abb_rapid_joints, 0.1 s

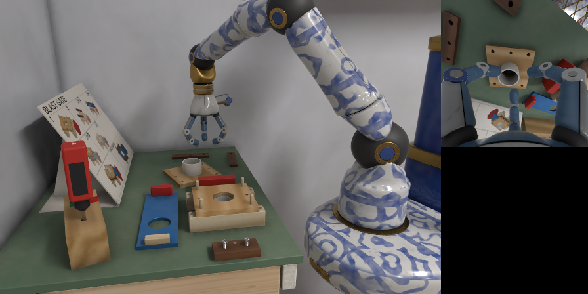R joints 31 31 -41 91 22 67 -149, 298 -419 943, -1 1 -100, 30 95 1, 48, tips 0 -33 136, 27 15 133, -28 15 133. Torso joints 462. Base. Camera 640 492 1248, -37 -87 -31, -92 40 -1
MoveAbsJ [31.4,31.3,-40.6,91.1,21.5,66.5,-149.4], vmax, fine, tool0;
g_MoveTo 48.0;
Set_thumb [0.0,-33.1,135.5];
Set_index [27.2,15.5,133.0];
Set_middle [-27.5,15.3,133.1];
Set_torso [462.1];
Set_base [0.0,0.0,0.0];

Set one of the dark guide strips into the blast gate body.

MoveAbsJ [39.6,39.2,-37.9,80.1,24.6,69.1,-152.5], vmax, fine, tool0;
g_MoveTo 48.4;
Set_thumb [0.0,-32.9,134.5];
Set_index [27.5,16.3,133.6];
Set_middle [-28.2,16.4,133.7];
